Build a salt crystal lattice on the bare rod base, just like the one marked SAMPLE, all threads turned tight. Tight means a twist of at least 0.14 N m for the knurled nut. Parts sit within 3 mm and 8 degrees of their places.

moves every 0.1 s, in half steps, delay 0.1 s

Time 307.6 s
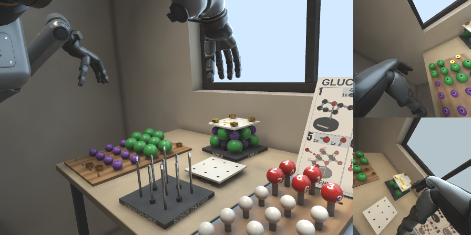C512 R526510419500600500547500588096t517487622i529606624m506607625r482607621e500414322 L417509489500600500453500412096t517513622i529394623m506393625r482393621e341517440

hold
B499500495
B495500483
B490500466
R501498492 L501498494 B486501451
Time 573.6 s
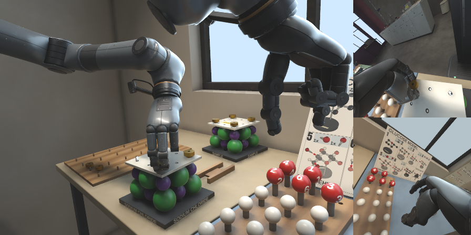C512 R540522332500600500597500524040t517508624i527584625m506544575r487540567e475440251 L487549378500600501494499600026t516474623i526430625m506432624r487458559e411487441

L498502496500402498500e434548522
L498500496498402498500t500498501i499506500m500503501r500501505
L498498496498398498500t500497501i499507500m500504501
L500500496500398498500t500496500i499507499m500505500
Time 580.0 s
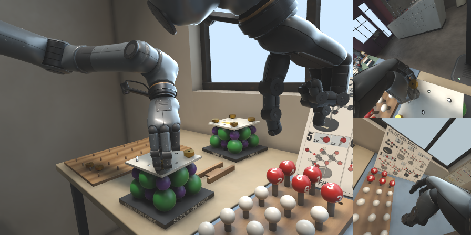C512 R540522332500600500597500524040t517508624i527584625m506544575r487540567e475440251 L487550378499600502479498598027t518474623i526429625m506430625r487458557e408488444

L498500496498402498500t499498500i500505499m500503499r500502510
L500500496500400498500t499496500i499506500m500506500
L500500496500398498500i500499500
L500500498500412498500t500496500m500505500
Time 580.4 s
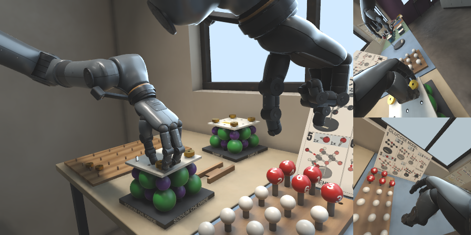C512 R540522332500600500597500524040t517508624i527584625m506544575r487540567e475440251 L486549378499600501419499558023t517473623i525432625m506433624r487460565e396497446

L500500498500436498500t500498499i500503499m500501499
L500500498502482498500t502491498i499508499m500504498r500500498
L500502500502530500500t502484495i499511498m500507497r500500497
L500502500502570500500t502485495i499507498m500506497
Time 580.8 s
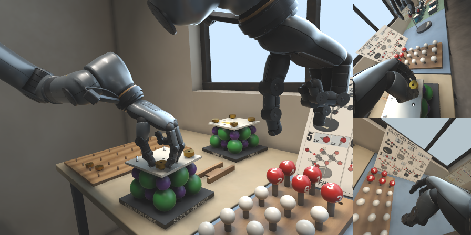C512 R540522332500600500597500524040t517508624i527584625m506544575r487540567e475440252 L486549378500600500402500518020t516471623i525434624m506435625r487460567e393507440

L500500500500594500500t502487496i499508498m500505498r500500497
L500500502498600500500t502485496i499509498m500506498r500500497
L500500502498598500500t502484495i499510497m500507497r500500497e549436508
L500500502500598500500r500500497
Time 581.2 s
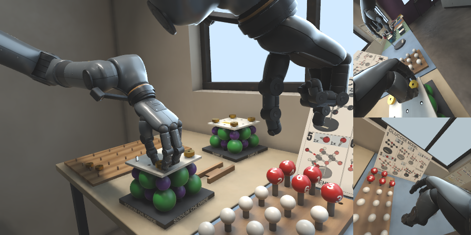C512 R540522332500600500597500524040t517508624i527584625m506544575r487540567e475440252 L487550378500600501430499572017t517469623i525434625m506436624r487460562e399493448

L500500502500600500500i499511497r500500497
L498498500500604502500
L498498500500608502500r500499498
L498498500500612500500
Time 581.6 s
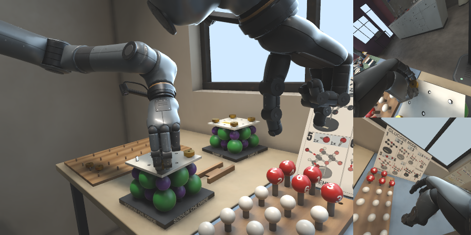C512 R540522332500600500597500524040t517508624i527584625m506544575r487540567e475440251 L487550378501600501497499600017t517469623i525433624m506436624r487460559e411487441

L498498500500612500500
L498498502500604500500t501491498i499507499m500505499
L496498502502582500500t500498500i500501500m500501500
L496498504502546500500t500501500i500499500m500499500e526482458
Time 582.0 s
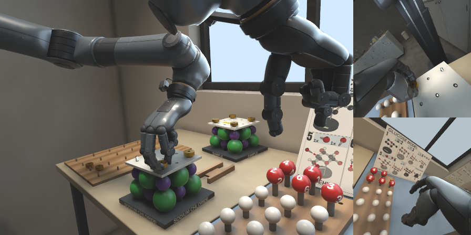C512 R540522332500600500597500524040t517508624i527584625m506544575r487540567e475440251 L487550377500600499570501571017t516469623i525434625m506436624r487459558e427484422

L498498504502498500500i500498500m500498500
L498500504502452500500t501501500i500497500m500498500
L498500504500416500500t501501500i500497500m500498500
L498500502500394500500t501501499i500499499m500498499e434522598
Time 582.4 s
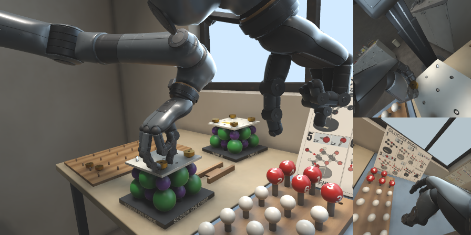C512 R540522332500600500597500524040t517508624i527584625m506544575r487540567e475440251 L487549378500600500574500568022t516472623i525432625m506434625r487459558e428483421

L498500500500386500500
L498500500498386500500i500501500
L498500500498390498500
L498500498500394498500m500501500
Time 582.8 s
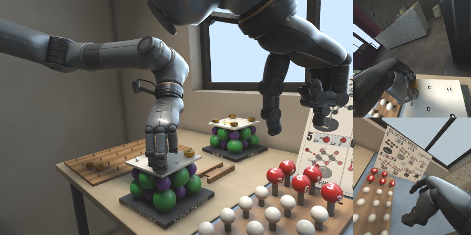C512 R540522332500600500597500524040t517508624i527584625m506544575r487540567e475440252 L487550378499600502503498600025t517473622i526430624m506431624r487459558e413487440

L498500496498398498500e431536534
L498498496498400498500t500502501i500501500m500500501r500501507
L498498496498398498500t500499501m500504501r500501509e445570493
L500498496498396496500
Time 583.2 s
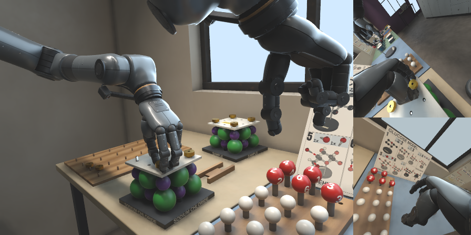C512 R540522332500600500597500524040t517508624i527584625m506544575r487540567e475440251 L486550378498600502434498575025t517473623i526431625m506432624r487460559e400493447

L500496496498408496500t500497501m500505500
L500496496500426496500t500496501m500499500
L502496496500456498500t501500500i500502500m500501500
L500498498500482498500t501495498i500504499m500504498r500500499
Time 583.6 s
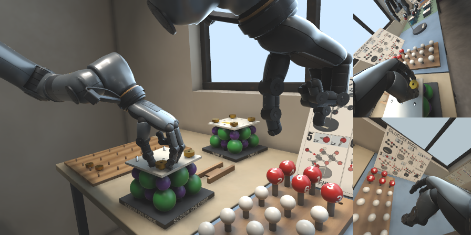C512 R540522332500600500597500524040t517508624i527584625m506544575r487540567e475440251 L486550378499600500402499518021t517471624i526431625m506435625r487460567e393507440

L500498498t502488496i499507498m500508497r500500497
L500498498t501486496i500506498
Lt501489497r500500497
Lr500500497
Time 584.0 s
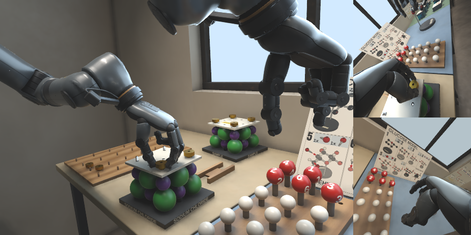C512 R540522332500600500597500524040t517508624i527584625m506544575r487540567e475440251 L487550378500600500401500510018t516470623i525434624m506437624r487460564e393509439

Lr500500497
L500496496t502489497i500505499r500500497
Lt502488497m500506498r500500497
Lt502486496i500506499m500507498
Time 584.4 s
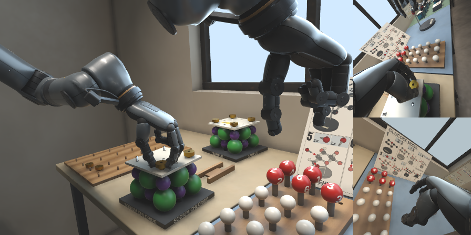C512 R540522332500600500597500524040t517508624i527584625m506544575r487540567e475440252 L487550378500600500401500510018t516470623i525434624m506437624r487460560e393509439

Lt502485495i499507498m500508497r500499498
L500496496t503483495
L500496496500508500500r500499499
L500496496500528500500r500499499
L500496496498552500500r500499499
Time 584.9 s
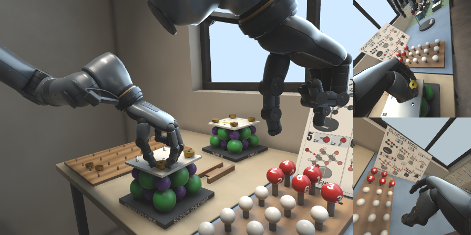C512 R540522332500600500597500524040t517508624i527584625m506544575r487540567e475440252 L487550378500600501401500512017t516470623i525434624m506438624r487459558e393509439

L498496496498580500500
L498496498500598500500
L498498498500602500500
L498496498498598500500
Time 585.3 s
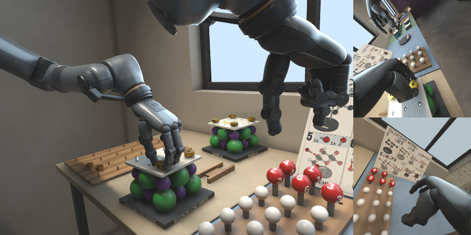C512 R540522332500600500597500524040t517508624i527584625m506544575r487540567e475440252 L487550378500600501422499562017t517469623i525434624m506438624r487458557e397497447

L498496498498598500500
L498496498498600500500
L496496498498604502500
L496496498500610502500
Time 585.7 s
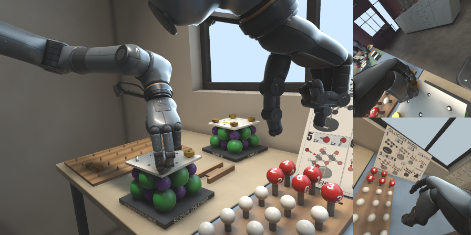C512 R540522332500600500597500524040t517508624i527584625m506544575r487540567e475440251 L487550378501600501484499599017t517469623i525434624m506438624r487458557e409487443

L496496498500614500500
L496496498500612500500t501485495r500499499
L496494498500598500500t501493498i500504499m500504498
L494494501502574500500t500499500i500499500m500499500r500501500
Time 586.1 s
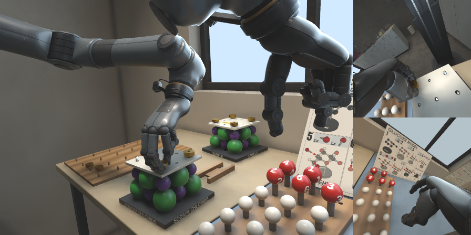C512 R540522332500600500597500524040t517508624i527584625m506544575r487540567e475440251 L487550377501600499561500579017t517469623i525434624m506438624r486458557e425484425

L496496502502532500500t500501500r500501501e516484473
L496496502502484500500i500497500m500497500
L496500502502438500500t500500499i500497500m500497500
L498502504502406500500t500501499i500497500m500497500
